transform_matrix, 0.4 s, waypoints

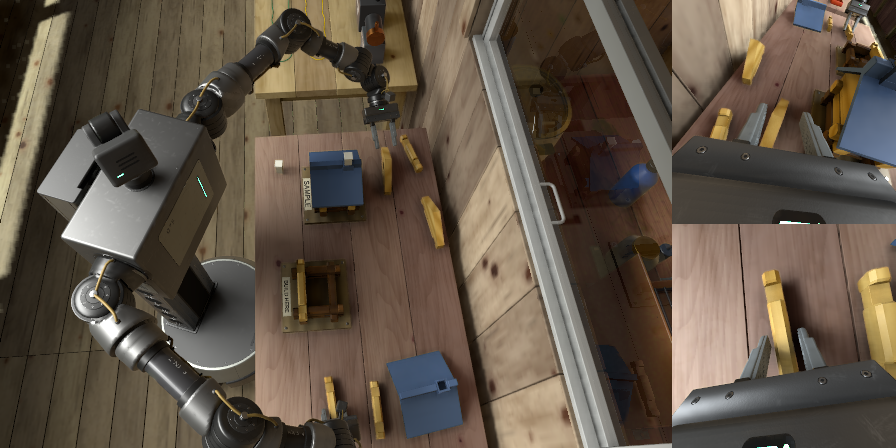R 586 -292 22, -24 49 -84, 90 44 0, 39. L 513 525 132, 42 -76 -50, -87 -49 0, 47. Base. Camera 617 -417 1428, -12 43 -90, 96 29 1
right matrix: -0.370 0.897 -0.241 0.586 0.752 0.442 0.490 -0.292 0.546 0.000 -0.838 0.022; gripper: 0.039
left matrix: 0.243 -0.874 0.420 0.513 -0.435 -0.486 -0.758 0.525 0.867 0.002 -0.498 0.132; gripper: 0.047
base: 0.000 0.000 0.000

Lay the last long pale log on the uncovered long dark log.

right matrix: -0.370 0.897 -0.241 0.586 0.752 0.442 0.490 -0.291 0.546 0.000 -0.838 0.022; gripper: 0.000
